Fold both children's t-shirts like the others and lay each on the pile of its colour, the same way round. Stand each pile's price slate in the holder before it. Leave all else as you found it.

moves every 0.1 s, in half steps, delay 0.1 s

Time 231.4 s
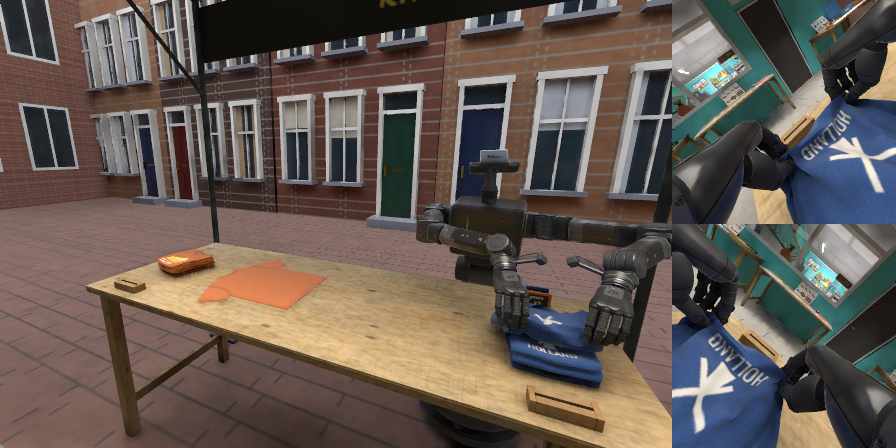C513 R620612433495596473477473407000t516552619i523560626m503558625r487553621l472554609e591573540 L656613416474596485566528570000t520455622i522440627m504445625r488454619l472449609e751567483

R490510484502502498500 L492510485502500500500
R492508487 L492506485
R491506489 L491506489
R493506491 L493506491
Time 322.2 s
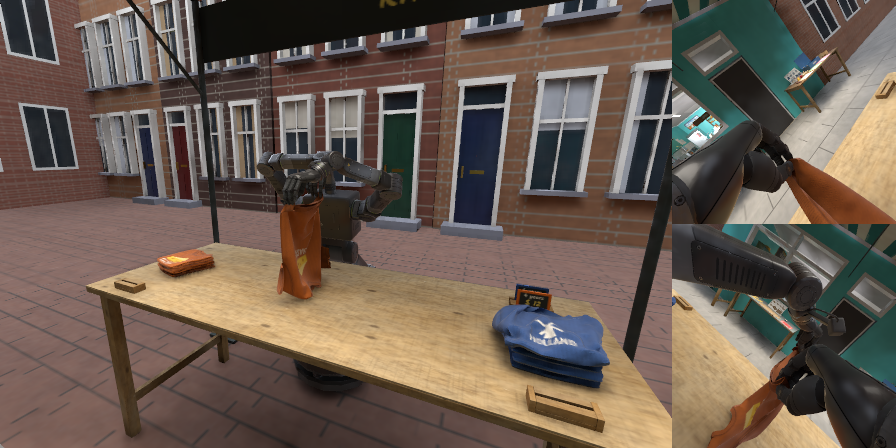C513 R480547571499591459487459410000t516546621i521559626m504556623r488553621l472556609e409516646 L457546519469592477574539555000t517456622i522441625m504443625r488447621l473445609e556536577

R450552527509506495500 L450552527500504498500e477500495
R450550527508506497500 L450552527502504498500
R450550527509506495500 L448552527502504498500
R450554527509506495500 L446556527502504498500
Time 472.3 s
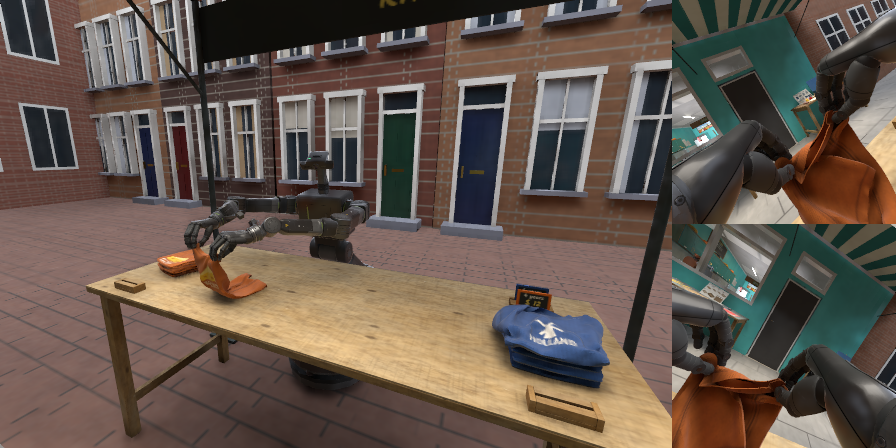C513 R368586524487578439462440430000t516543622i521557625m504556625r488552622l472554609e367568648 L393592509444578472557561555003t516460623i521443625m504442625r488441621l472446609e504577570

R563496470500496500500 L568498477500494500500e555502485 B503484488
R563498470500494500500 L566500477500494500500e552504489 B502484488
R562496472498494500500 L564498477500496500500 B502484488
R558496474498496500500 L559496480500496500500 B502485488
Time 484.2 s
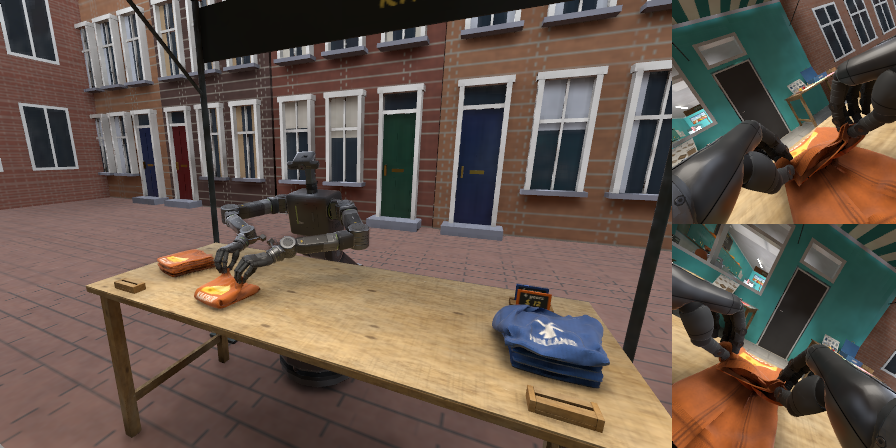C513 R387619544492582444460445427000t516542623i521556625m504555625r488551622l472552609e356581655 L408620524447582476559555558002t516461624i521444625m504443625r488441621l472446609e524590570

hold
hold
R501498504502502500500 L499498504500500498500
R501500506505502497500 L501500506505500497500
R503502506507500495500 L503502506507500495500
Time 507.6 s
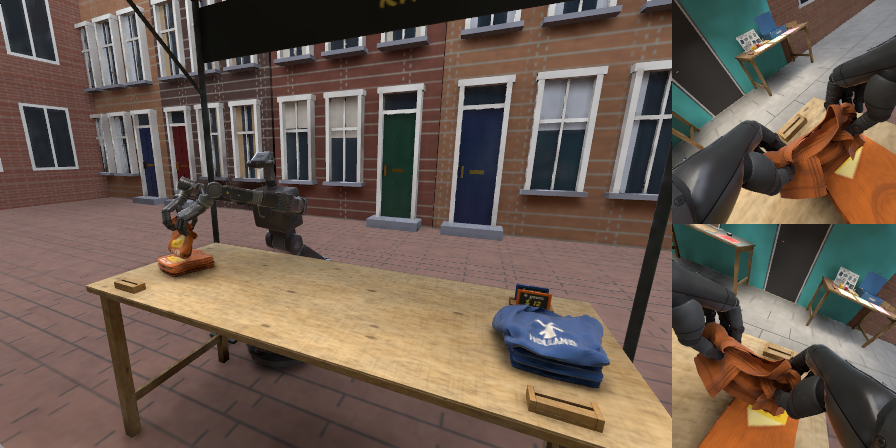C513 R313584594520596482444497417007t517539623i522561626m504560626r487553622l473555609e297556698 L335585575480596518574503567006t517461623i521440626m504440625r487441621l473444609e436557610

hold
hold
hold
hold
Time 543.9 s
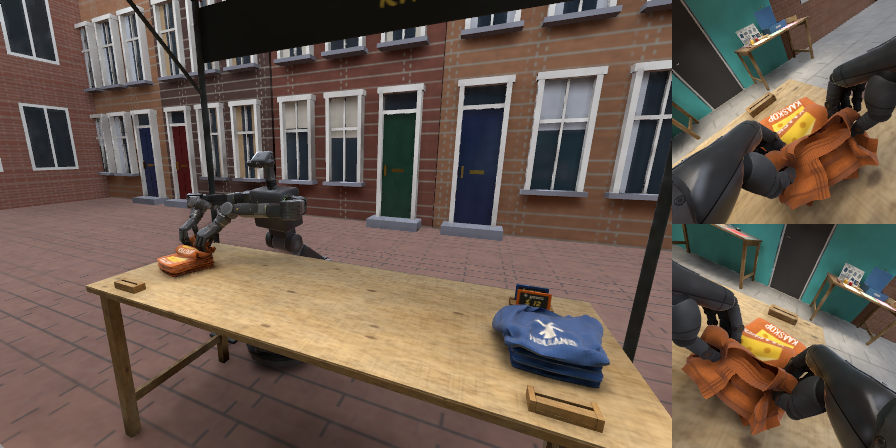C513 R314614626520596483448495414011t516534624i521560625m504561625r487560621l473561609e277573725 L338614608478596516571505571019t516469624i521436625m504436625r488435622l472435610e445567608

R502494502t498488500i500508500m500507500r500508500l500508500 L502494502t498513501i500492500m500493500r500493500l500492500
R501492504t499493500i500502500m500502500r500504500l500504500 L503492505t499507500i500499500m500499500r500498500l500497500e498490502
R503490505t500492500i500507500m500507500r500508500l500508500 L503490505t499510500i500494500m500493500r500493500l500492499
R503488505t501500500i500502500m500503500r500503500l500503500 L501488504t501500500i500499500m500497500r500497500l500497499
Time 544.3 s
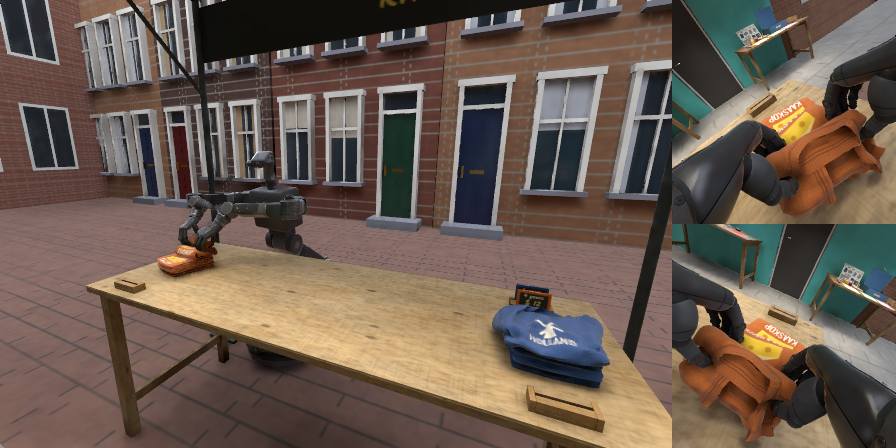C513 R315613626520596482448495414030t514522624i521568625m504568625r487568622l472570609e277572725 L338613608478596516571505571039t514483624i521428625m504429625r488428622l473426609e445565608

R503486505t501496500i500507500m500508500r500508500l500507500 L501486504t501503500i500493500m500492500r500492500l500492500
R502482502t501500500i500503500m500503500r500503500l500503500 L502480502t501499500i500497500m500497500r500497500l500497500
R502478502t500494500i500508500m500507500r500508500l500508500e500486500 L502476502t500506500i500492500m500492500r500492500l500492500
R500472500t500498500i500502500m500502500r500502500l500502500e503480496 L500470500t500501500i500498500m500498500r500498500l500498500
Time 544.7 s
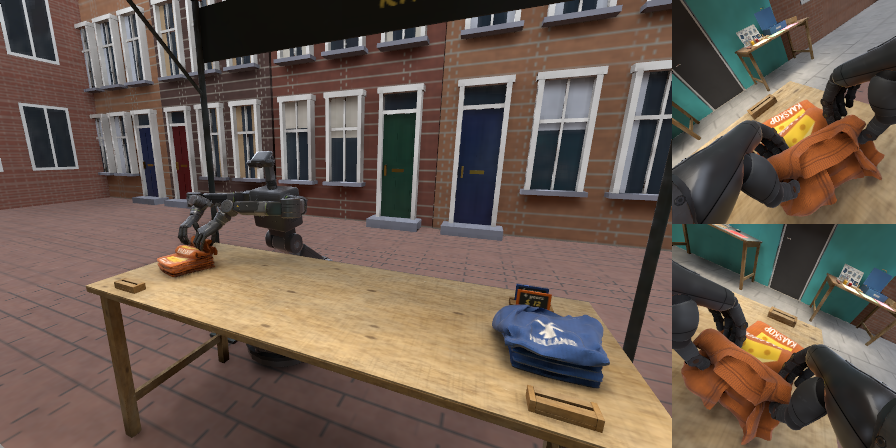C513 R315610627520596482448495414037t515521624i521573625m504573625r487574622l472575609e277571725 L338610608478596516571505570045t515483625i521424625m504423625r488423622l472421609e446564608

R499464494t500493500i500507500m500507500r500507500l500507500 L499466494t500506500i500494500m500494500r500494500l500494500
R498462486t500489500i500510500m500510500r500510500l500510500 L498462488t500510500i500490500m500491500r500490500l501494500
R491462479t500486500i500514500m500514500r500513500l501511500 L491464481i500490500m500490500l501493500
R484468473 L482466473t500507500i500493500
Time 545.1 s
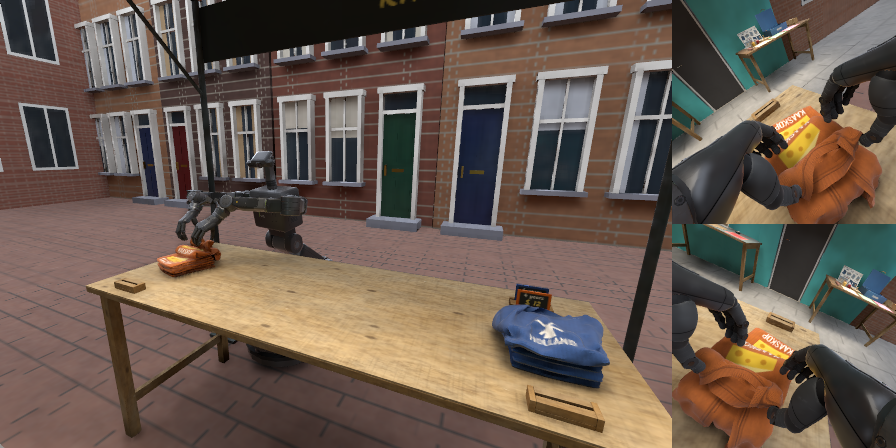C513 R314603624520596483449495414059t515510624i521584626m504584625r487585622l472587610e278567723 L337603606478596516571505570065t515493625i521413626m504414625r488413622l473412609e445561609

R474474468i500505500r500505500l501502499 L474474468l500498500
R470482466l500503499 L472482466l499498499
R472490466 L472490466
R476496470l499501500 L476496468e471496502
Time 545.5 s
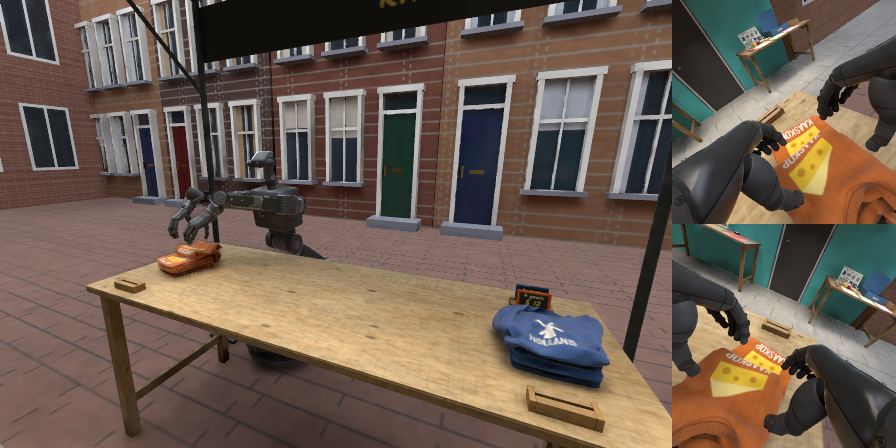C513 R308599617520596483449496414070t515504624i521589625m504590625r487590622l473592608e280566719 L332599599478596516571505570070t515496625i521411626m504411625r488411622l473412609e439561609

R483498477l499500500 L481498477e475496503
R488498486 L488496486
R495496493l500501500 L495496495
hold
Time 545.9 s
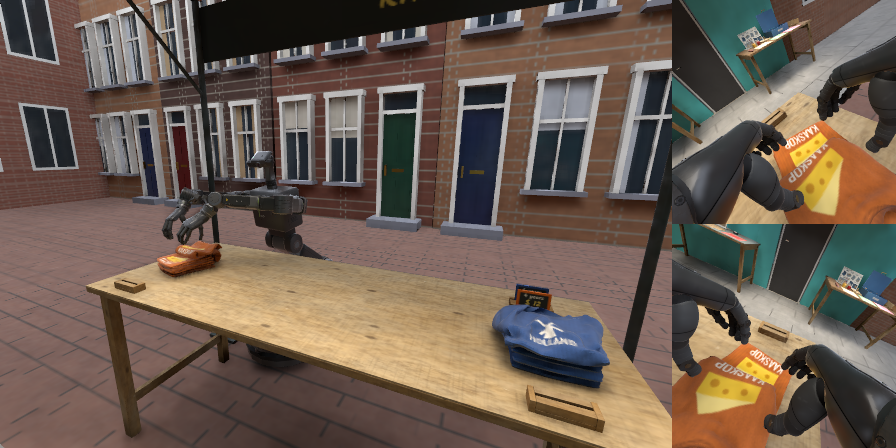C513 R305600613520596483449495414070t515504624i521589625m504590625r487590622l472590609e281566717 L328599595478596516571505570070t515496625i521411626m504411625r488411622l473412610e436560609

hold
hold
R502500500500500498500t500503500i500499500m500499500r500499500l500499500 L502500500500498498500t500499500m500501500r500501500l500497499
R500502498502498498500t500508500i500497500m500498500 L502502498t501491500i500504500m500503500
R501506494502496498500t500503500i500499500m500499500r500497500l500498501 L503506496503496496500t500498500i500501500m500501500r500502500l499498499
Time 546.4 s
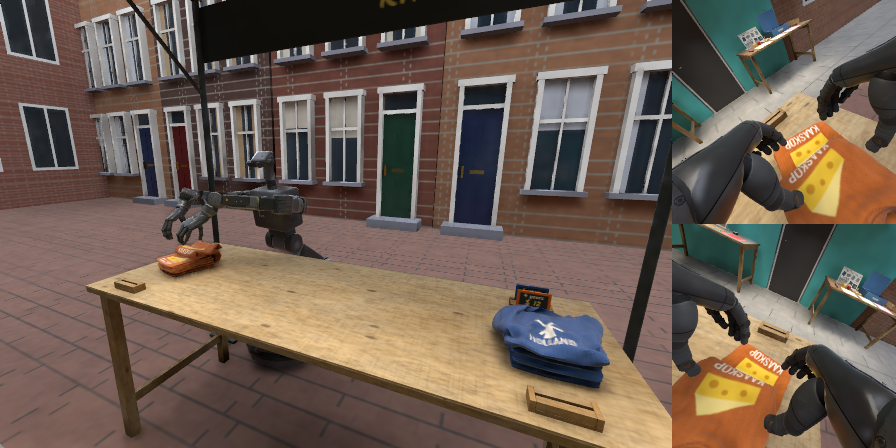C513 R305600613521596483449496414068t515506624i521589625m504589625r487589622l472591608e281567716 L329600595478596516570504571069t515495625i521411626m504411625r488411622l473412610e436560609

R499506492505496497500t500508500i500496500m500497500l500498501 L503508496505496497500t500493500i500504500m500503500l499500500
R501508492505496497500t500501500i500499500m500499500 L503508496505496497500t500501500i500499500m501500500
R501506494503496496500t500498500i500499500m500498500 L503506496504496499500t500501500i500501500m500501500
R501508494502496498500l500501500 L505506497502496498500
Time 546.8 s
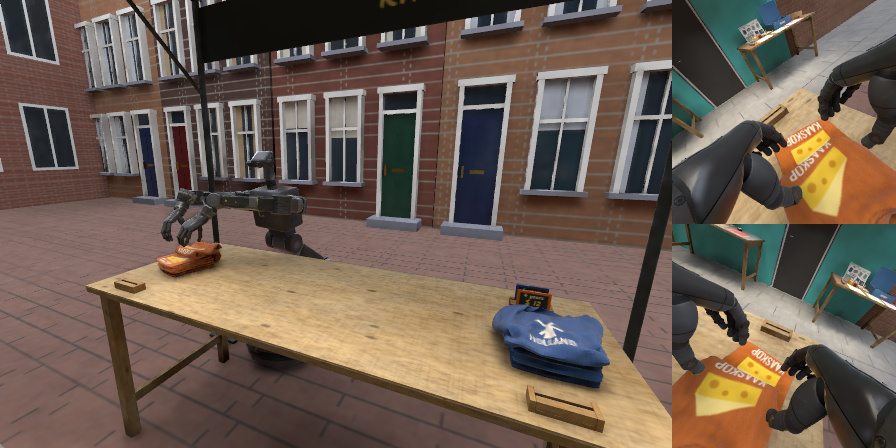C513 R305602611523596486451499413060t515512624i521586625m504587625r487587622l472589609e282568714 L329602594480596518569501573062t515490625i521413626m504414625r488413622l473414610e435561609

R499506494502496498500t500501500r500498500l500498500 L504508499503496496500t500500499i499500500r500503500l500500499
R501506494505496497500t500507500i500497500m500499500 L502508498505496497500t500493500i500503500m500502500l500500499
R501508494t500501500i500498500m500498500l500501500 L502508498505496497500t500499500i500502500r500501500l500497499
R501508494504496499500t500505500i500497500r500499500l500501499 L503508496502496498500t500495500i500503500m500502500r500501500l499497499
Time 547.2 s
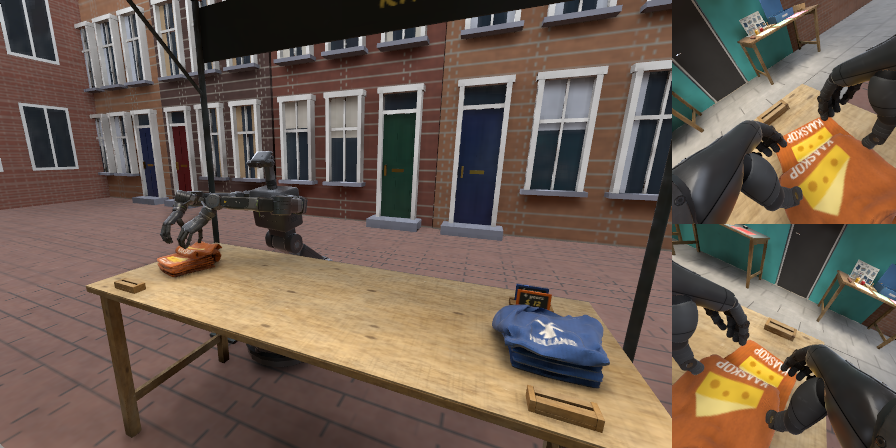C513 R305603609526596489454503411057t515513624i521585625m504586625r487585622l473584611e284569712 L329604593481596520566497575059t515488624i521415626m504415625r488415622l473417611e434561609

R501508496504496499500t500499500m500498500r500498500l500504499 L505508497502496498500t500501500m500502500r500502500l499495498
R501508496503496496500t500502500r500497500l500499499e505500491 L504508499505496497500t500498500m500501500l499500499
R500510498503496496500t500498500i500499500m500498500r500498500 L502508500505496497500t500492500i500504500m500503500l499500499
R500508498i500499500l499500499 L502508500502496498500t500501500i500502500m500502500l499501499
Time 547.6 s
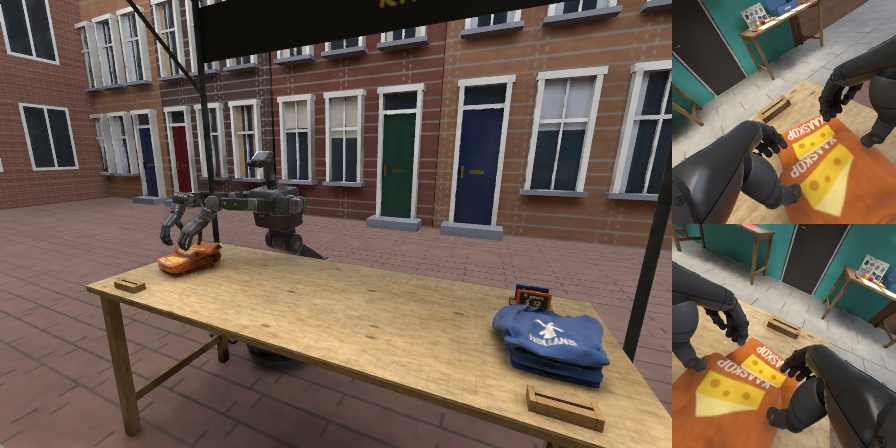C513 R305606608528596493456506410055t515514624i521583625m504584625r487583622l473585610e284569711 L330606592483596522564494576055t515487624i521417626m504416625r488417622l473417611e433562609

R501508496502498498500l499500499 L502510500502496498500i500501500l499497498
R503510496504496499500t500499500r500499500l500499500 L502510500502496498500t500504500i500501500m500501500r500502500l499497498
R503510496t500505500i500498500m500499500l500498500 L502510500502498498500m500501500l499497498
R500508498502498498500t500501500i500499500 L504508501502498498500l499497498
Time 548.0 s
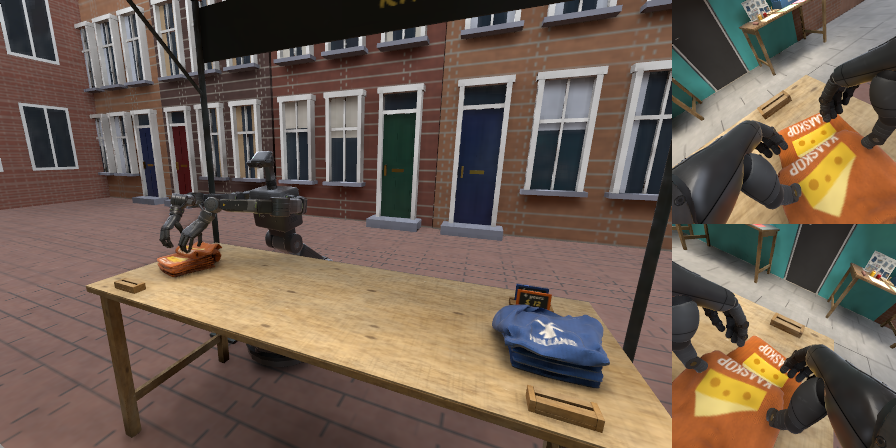C513 R305608607529596496459509409055t515512624i521582625m504583625r487582622l472584609e286570709 L330608592483596523562492578053t515487624i521419626m504418625r488418622l473420611e433563609

R500508498m500499500 L504508503502498498500l499497498
R500508500502498498500m500499500 L502510502502498498500l499497498
R500510498t500501500i500499500r500498500l500499500 L502510500502498498500t500498500i500501500r500501500l499493498
R500510498502496498500t500506500i500497500m500499500r500494500l500495500 L502510500t500494500i500504500m500502500l499498498
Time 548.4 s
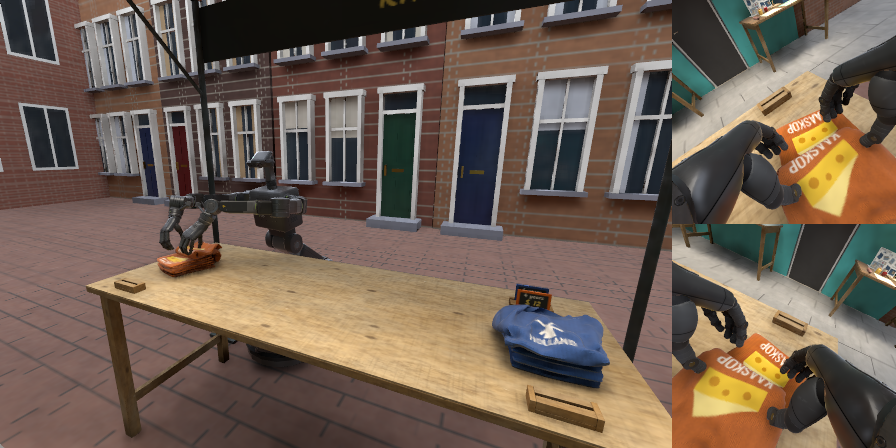C513 R305611606530595498460511409052t515514624i521581626m504581625r487581622l472583609e286571708 L331611591484595525561489579053t515487625i521420626m504419625r488419622l473420611e433564609

R500510500t500501500i500499500r500497500l500498500 L502508500502496500500t500499500i500501500m500501500l499493498
R500510500t500499500m500498500r500501500l500501500 L502510502m500501500l499500498
R500510500502498500500r500502500 L502508502502498498500l499499499
R502510500 L502510502
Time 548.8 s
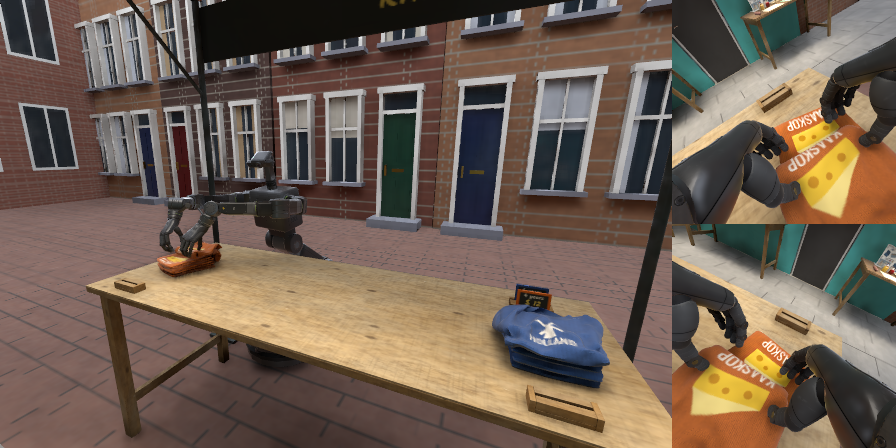C513 R305613606531595500462512408050t515515624i521580626m504580625r487580622l472582609e287573707 L331613591484595526559488580050t515485625i521421626m504420625r488419622l472417609e432565609

R502508502 L502510502l500501500
R502510502 L502510502500498500500
R500510502 L502508502
R500510502500498498500 L500510502
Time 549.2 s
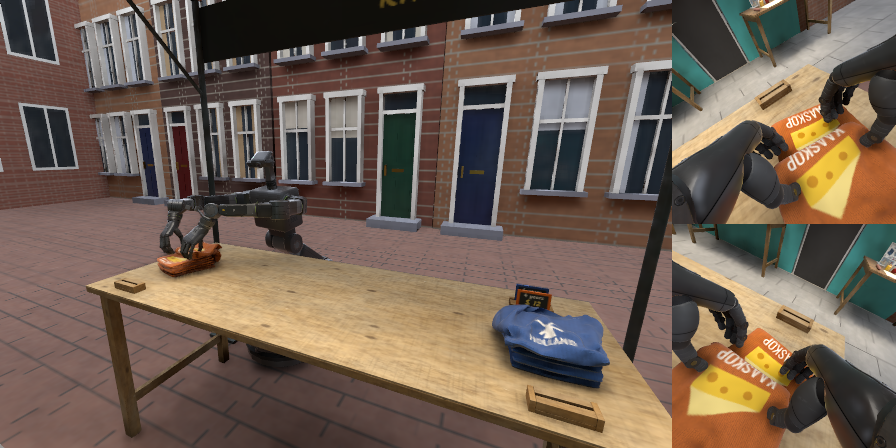C513 R305616606531595500462512408050t515514624i521580626m504579625r487580622l472582609e287574707 L331616591484595527558487580050t515486625i521421626m504420625r488419622l472418609e432567609

R500510502 L500510502
R502506502500500500500
hold
hold
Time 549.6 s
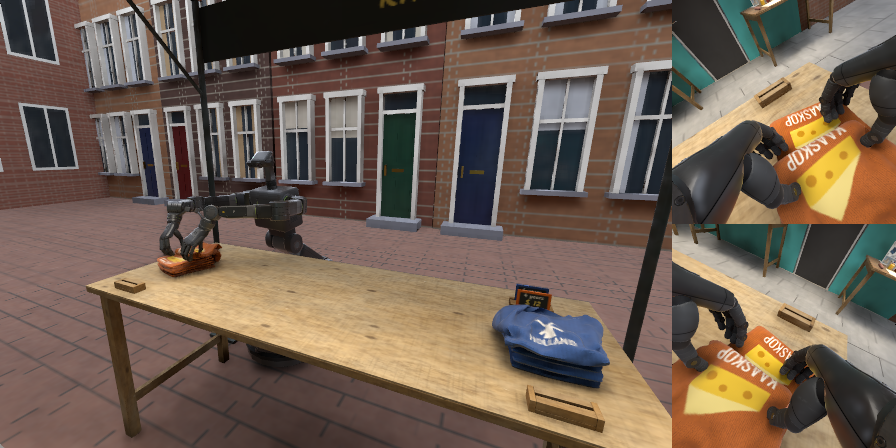C513 R305617606531595500463513408050t515514624i521580625m504579625r487579622l472582609e287575707 L331617591484595527558487580050t515486625i521421626m504420625r488419622l472418609e432567609

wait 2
Rt500503500i500497500m500497500r500497500l500497500 Lt500497500i500503500m500503500r500503500l500502500
Ri500498500m500499500r500494500l500494500 Li500502500m500501500r500507500l500506500
Rt500509499i500496499m500498499l500494500 Lt500491499i500505499m500502500l500506500
Rt501515498i500493499m500496499r500496500l500495500 Lt500499500i500501500r500502499l500502500
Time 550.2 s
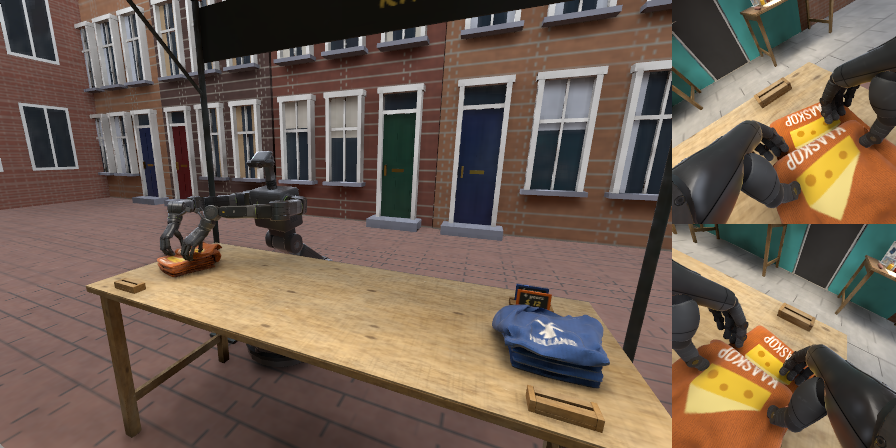C513 R305617606531595501463513408043t515519624i521576625m504577625r487574622l472576609e287575707 L331617591484595527558487580043t515481624i521425625m504422625r488426622l472423609e432567609

Rt501518497i500491499m500495499r500497500 Lt500494499i500504499m500503499r500504499l500504500
Rt501514497i500492499m500495499r500497500l500497500 Lt500501500i500499500m500502500r500498500l500499500
Rt499495502i500500501m500499501r500499500l500499500 Lt500497500i500502500m500501500r500503500l501503500
Rt499494502i500502501m500501501r500497500l500497500 Lt500492499i500504500m500502500r500503500l501503500
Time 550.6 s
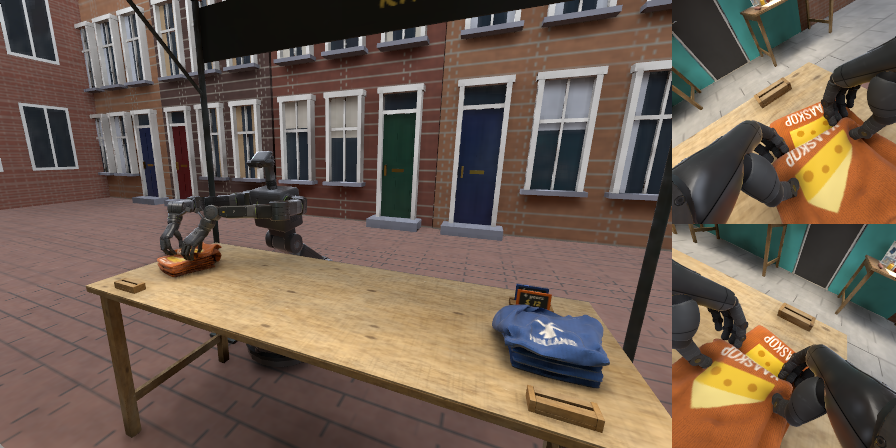C513 R305617606531595501463513408024t516532622i521569624m504572624r488572622l472573609e287575707 L331617591484595527558487580041t515480624i521425625m504424625r488426622l472424609e432567609

Rt499498501i500500501m500500501r500496500l500496500 Lt500497500i500503500m500504500r500502500l500502500
Rt499495500i500501500m500498500r500501500l500501500 Lt500497500m500502500r500503500l500503500
Rt499494500 Lt500491499i500504500m500503500r500503500l500503500
Rt499493501r500503500 Lt501484496i500508498m500504499
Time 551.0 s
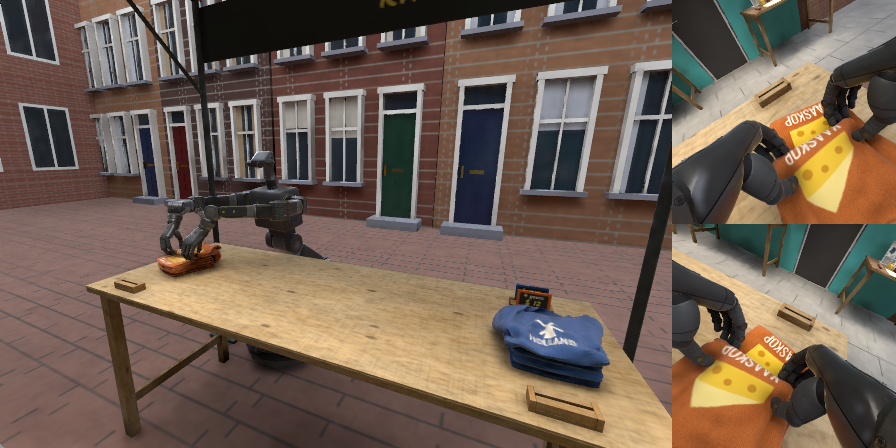C513 R305617606531595500463513408033t515523624i521571625m504572625r488571622l472574609e287575707 L331617591484595527558487580028t516473624i521431625m504428625r488431621l473429609e432567609

Rt500500501i500497500m500498500r500497500l500497500 Lt501485496m500505499r500503500l500503500
Rt500501500i500499500m501500500r500495500l500495500 Lt501489497i500507499m500505499r500504500l500504500
Rt501508499i500496500m500498500r500495500l501495500
Rt501514497i500493499m500496500r500496500l501496500 Lt500495499i500504500m500503500r500503500l500503500
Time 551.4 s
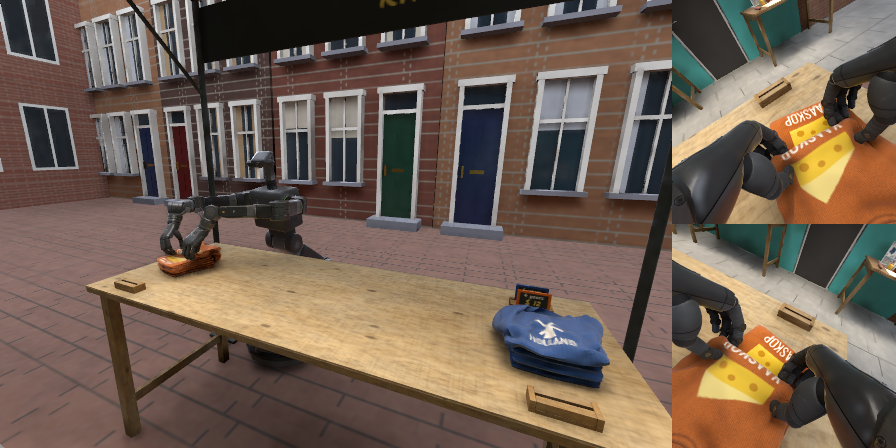C513 R305617606531595500463513408028t516526624i521568625m504570625r488567622l472569609e287575707 L331617592484595527558487580010t517461621i521438624m504433624r488435621l472433609e432567609

Rt501517496i500491498m500495499 Li500504499m500503500r500503500l500503500
Rt501514496i500492498m500495499r500497500l500497500 Lt500495499i500504499m500503500
Rt500510497i500494499m500496499r500497500l500497500 Lt500495499i500504499m500503500r500503500l500503500
Rm500496499r500497500l500497500 Lt500495499i500504499m500503500
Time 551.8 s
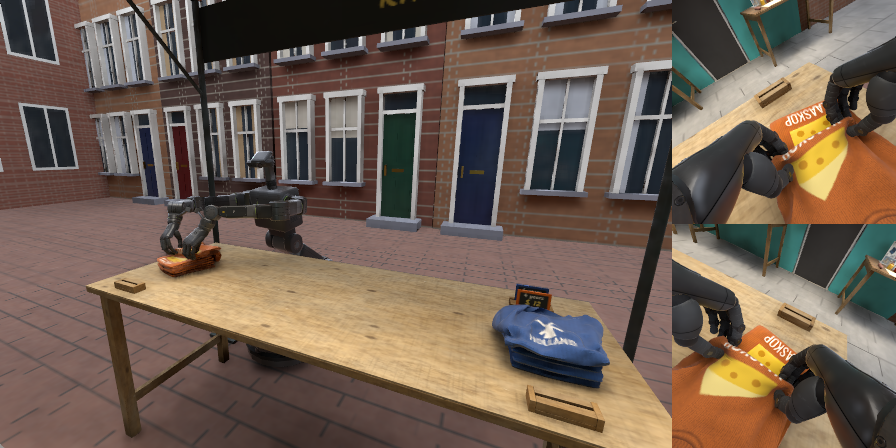C513 R305617606531595500463513408008t516540621i521561624m504564624r488563622l473565609e287575707 L331617591484595527558487580006t517459621i521439624m504436624r488438622l472436609e432567609

Rr500497500l500497500 Lt500495498i500505499r500502500l500502500
Rt500505499i500495499m500497500r500497500l500497500 Lt500494498m500503499r500502500l500502500
Rt501506499m500497500 Li500505499
Rl500498500 Lr500502500
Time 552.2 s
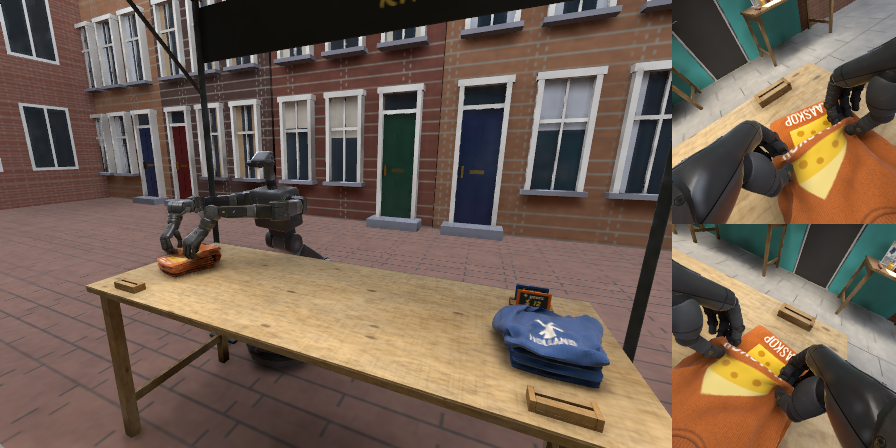C513 R305617606531595500463513408005t516541621i521560624m504562624r488560622l473561609e287575707 L331617591484595527558487580005t517459621i521440624m504438624r488441622l472439609e432567609

Rt501507498i499494498m500497499r500498500l500498500 Lt500493498i499506499l500501500
Rm500496499r500498500l500498500 Lm500503500
Rt500507497r500498500l500498500 Ll500501500
Lt500492498i500507498m500504500r500501500l500502500
Rt500508497i500493498r500499500 Lm500504499r500502500
Lt500491497l500502500
Lt500490497i500508498m500504499r500502500
Rm500497499r500499500l500499500 L502500500l500501500
Ll500501500
Lt500489496i499509497m501505498r500502500l500502500
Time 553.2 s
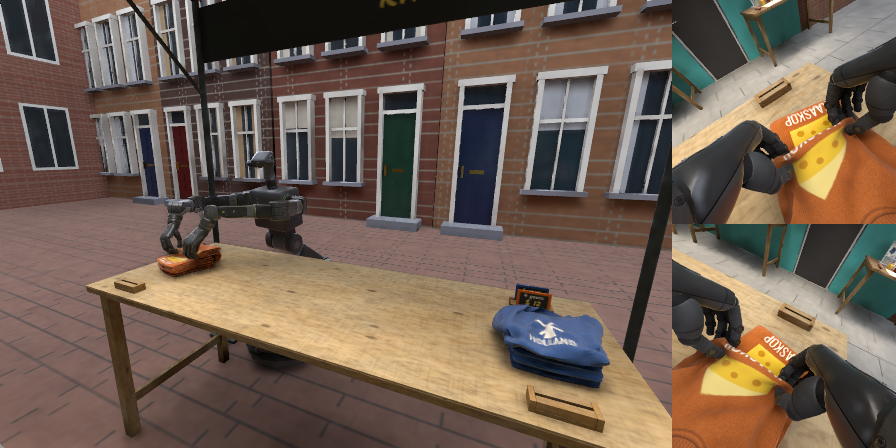C513 R305617606531595500463513408004t516541621i521559624m504560624r488556622l472558609e287575707 L331617591484595527558487580004t517458623i521440625m504439625r488445622l472443609e432567609

Li499510497
hold
Lm500505498
Rt501509497
hold
Rm500496499 Lm500505498
Ri500493498
R500496500 L500498500
R498494500500502500500r500499500l500499500 L496496499500502500500
R496492499i499492498 L494492497e490492503
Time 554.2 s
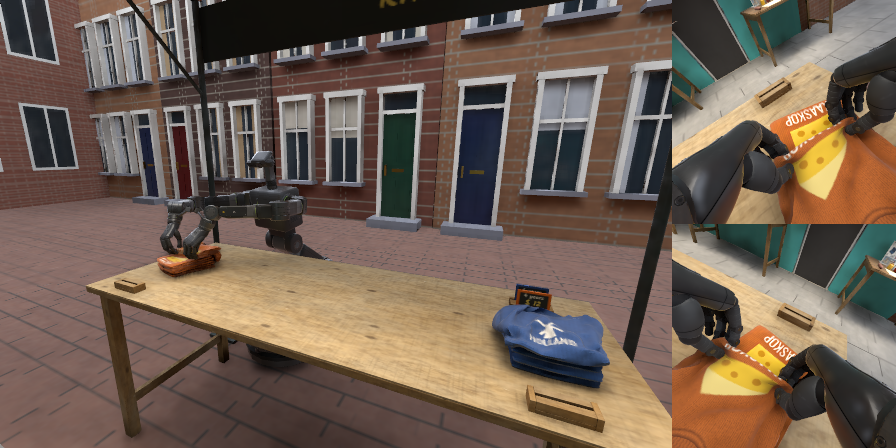C513 R305617606531595501463513408004t516541622i521559625m504560625r488556622l472558609e287575706 L331617591484595527558487580003t516458623i521441626m504440625r488446622l472444609e432567609

R494492497500502500500 L494490497500502500500l500501500
R494490497500502500500t501510497 L493490495500502500500
R494490497m501496499 L493492495500504500500
R494490497500504500500r500499500l500499500 L493492495
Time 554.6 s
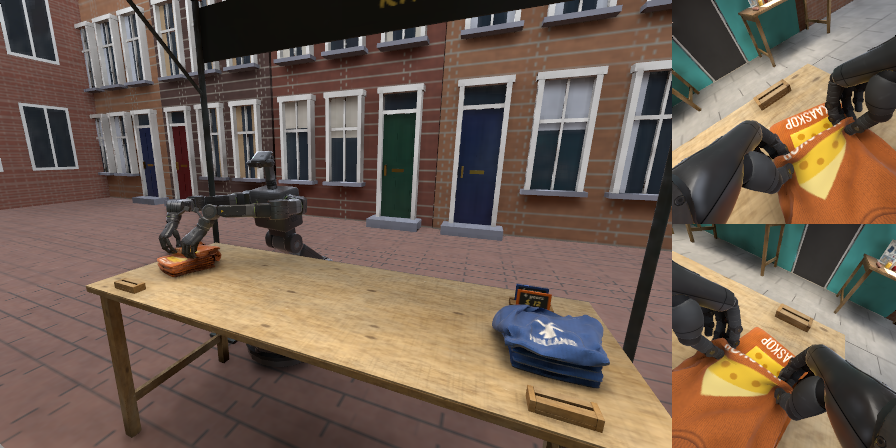C513 R304616605532595500461513409003t516541622i521558625m504560625r488555622l472557609e288574706 L329616590485595527560487579003t516459623i521441626m504440625r488446622l472445609e430566609

R494494497t501511496i500492497m500495498 L492492497500504502500
R492494497498504502500i500491497m500495498 L491494495
R492496497r500499500l500499500 L491494495500504500500r500501500
R492496499500504500500 L491494495
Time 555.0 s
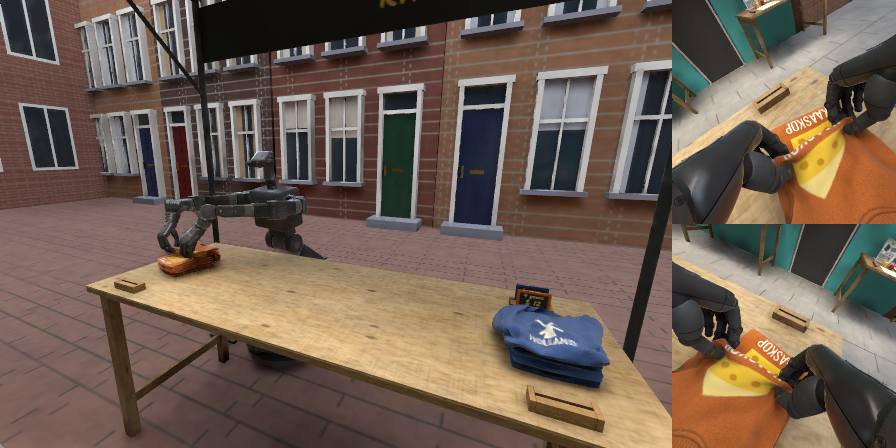C513 R302615604531595499459512410003t516541622i522558625m504559625r488554622l472556609e288574705 L327615588485595528562487577003t516459623i521441626m504440625r488446622l472445609e428567609

R494496497 L493496495498504500500
R494496497500504500500 L493496495
R494496497 L493496493500504500500
R492496497500504500500 L493496493
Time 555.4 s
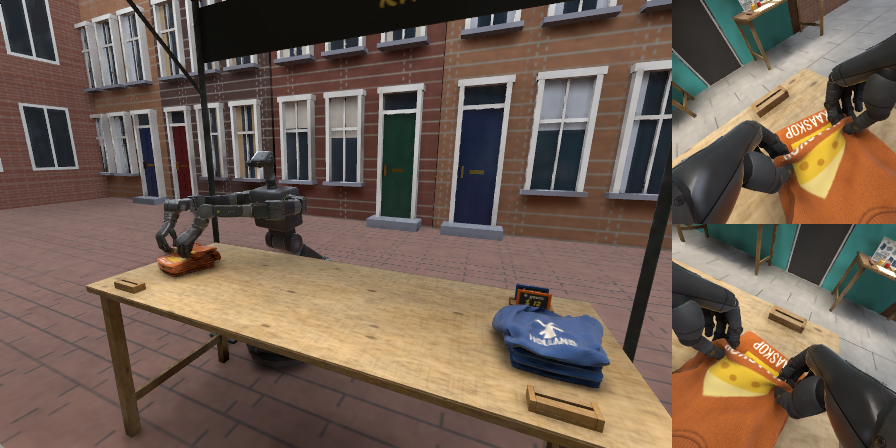C513 R301614603531595499457513411003t516541622i522558625m504559625r488554622l472555609e289573704 L326614587486595528564487576003t516459623i521441626m504440625r488447622l472445609e426567610

R494496497 L491498493500504500500
R494496497500504500500 L491496495
R494496497 L491496495
R494496497 L493496495500502502500
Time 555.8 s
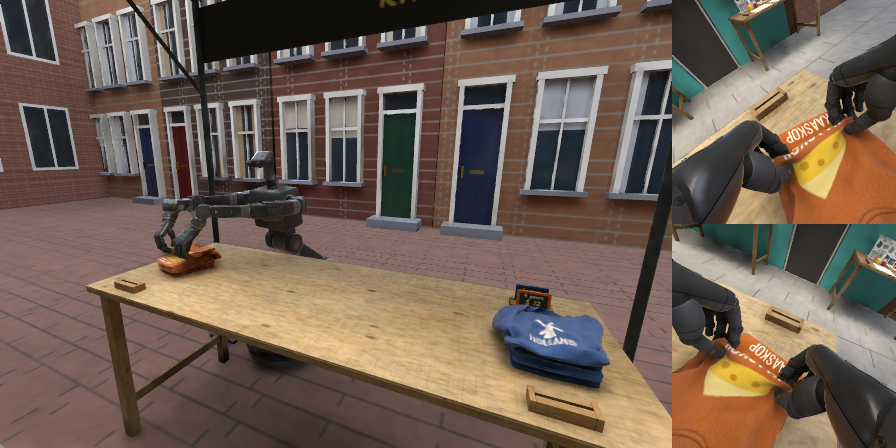C513 R299614602532595498455513412003t516541622i522558625m504559625r488554622l472555609e289573703 L324614585487595528565487575003t516459623i521441626m504440625r488447622l472445609e423568611

R494496497500502500500 L493496493500504500500
R494498497500504500500 L493498493500504500500
R492498497498504500500 L491496495m501505498
R492498497498504502500 L493498495500502500500
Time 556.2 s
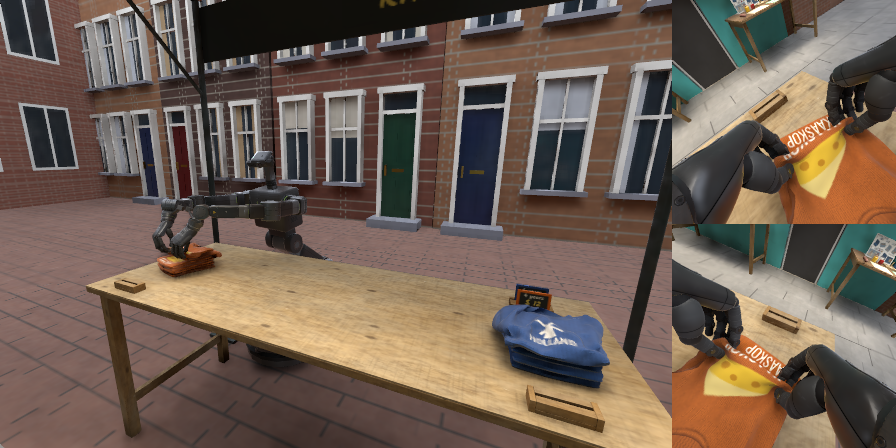C513 R298614601532595497453513413003t516541622i522558625m504559625r488554622l472555609e290573703 L322614583487595529567487573003t516459623i521441626m504440625r488447622l472445609e420568611

R493498495 L493496495498504500500
R495498495500502500500 L493498493
R495498495 L491498493
R494498497500502500500 L491500493
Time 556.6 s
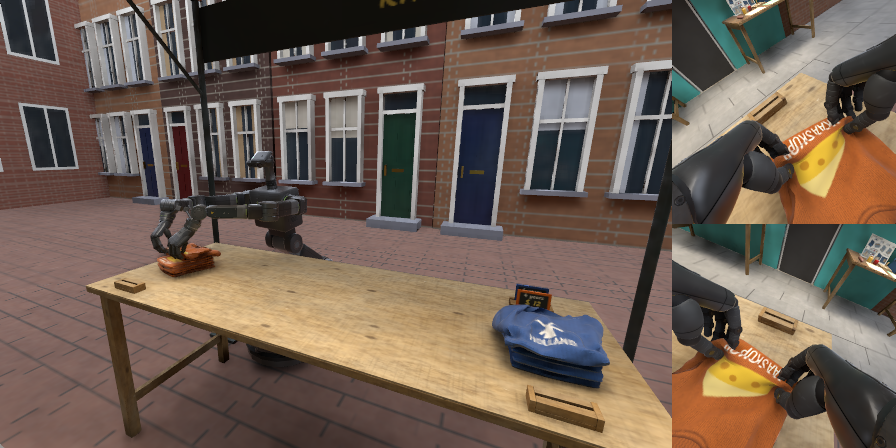C513 R296614599531595496452513413003t516541622i522558625m504559625r488554622l472555609e291573701 L320614582488595529568487572003t517459623i521441626m505440625r488447622l472445609e417569612

R492498497 L493500495500502500500
R493500495500502500500 L493500495
R495500495500502500500 L493500493500502502500
R495500495 L493500493
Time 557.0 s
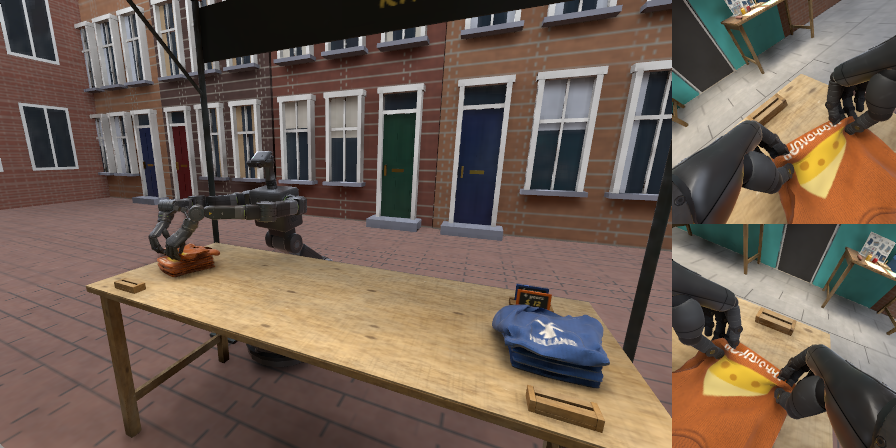C513 R295614598531595496451513414003t516541622i522558625m504559625r488554622l472555609e292573700 L318615580488595529569487571003t517459623i521441626m505440625r488447622l472445609e414570613

R493500495500502500500 L493500495500502500500
R493500495 L493500495
R493502495 L493500495500502500500
R495502495500502502500 L495500495
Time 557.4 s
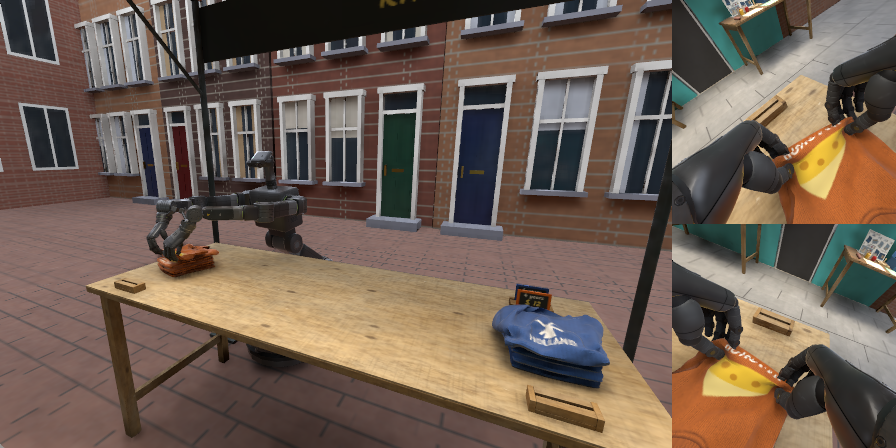C513 R293615597532595496450513415003t516541622i522558625m504559625r488554622l472555609e294574698 L316615579489595529570487570003t517459623i521441626m505440625r488447622l472445609e411570615

R496500497 L496500497
L498500500
hold
hold
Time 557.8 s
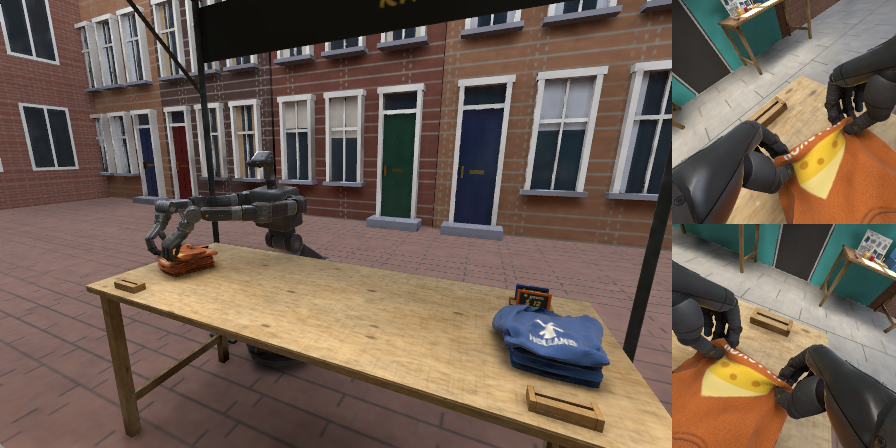C513 R292615596531595496449513415003t516541622i522558625m504559625r488554622l472555609e294574698 L315616578489595529570487570003t517459623i521441626m505440625r488447622l472445609e409571615

R502498502
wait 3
R504498503
hold
R502498502
hold
hold
